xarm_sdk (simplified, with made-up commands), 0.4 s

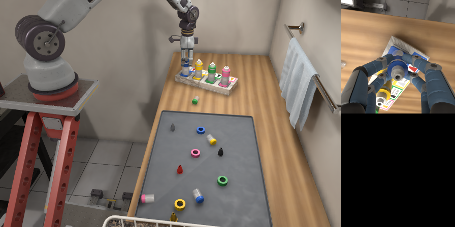R 683 -415 102, 0 2 -100, 98 21 0, 14, tips 19 -16 145, 18 15 145, -18 13 145, -18 -14 145. Base. Camera -582 -596 739, 78 17 -60, 20 -98 -1
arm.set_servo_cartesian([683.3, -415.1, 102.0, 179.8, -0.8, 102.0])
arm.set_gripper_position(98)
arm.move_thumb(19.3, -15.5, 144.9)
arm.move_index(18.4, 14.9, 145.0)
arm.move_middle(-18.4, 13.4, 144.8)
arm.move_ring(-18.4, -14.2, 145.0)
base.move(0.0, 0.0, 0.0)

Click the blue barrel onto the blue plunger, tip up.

arm.set_servo_cartesian([682.2, -415.3, 106.3, 179.9, -0.9, 101.9])
arm.set_gripper_position(10)
arm.move_thumb(19.2, -13.5, 144.1)
arm.move_index(18.4, 11.3, 144.4)
arm.move_middle(-18.4, 10.3, 143.7)
arm.move_ring(-18.4, -10.5, 143.6)
base.move(0.1, 0.0, 0.0)
